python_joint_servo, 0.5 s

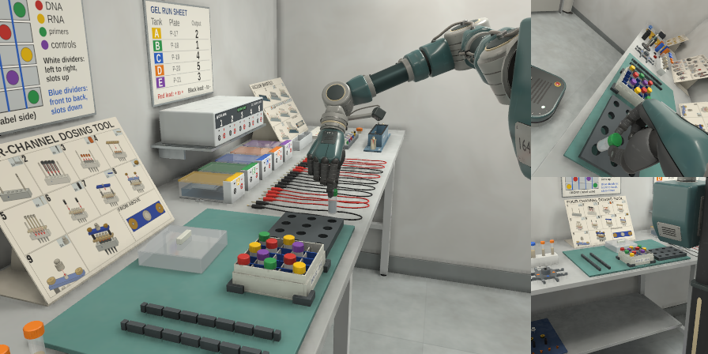R joints 56 102 -79 103 133 -60 -90, 333 -415 107, 1 0 -100, 30 95 0, 7, tips 15 31 124, 16 63 125, 7 44 69, -10 41 62, -21 39 56. Torso joints 696. Camera 420 603 439, 6 -96 -28, -100 -6 -2
arm.servo_j([0.980, 1.783, -1.375, 1.800, 2.313, -1.055, -1.574])
arm.gripper.move(0.007)
arm.move_thumb(0.015, 0.031, 0.124)
arm.move_index(0.016, 0.063, 0.125)
arm.move_middle(0.007, 0.044, 0.069)
arm.move_ring(-0.010, 0.041, 0.062)
arm.move_little(-0.021, 0.039, 0.056)
torso.move(0.696)

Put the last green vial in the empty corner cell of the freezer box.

arm.servo_j([0.988, 1.716, -1.207, 2.050, 2.146, -0.993, -1.166])
arm.gripper.move(0.000)
arm.move_thumb(0.016, 0.041, 0.121)
arm.move_index(0.017, 0.053, 0.122)
arm.move_middle(0.007, 0.044, 0.065)
arm.move_ring(-0.010, 0.042, 0.057)
arm.move_little(-0.021, 0.040, 0.053)
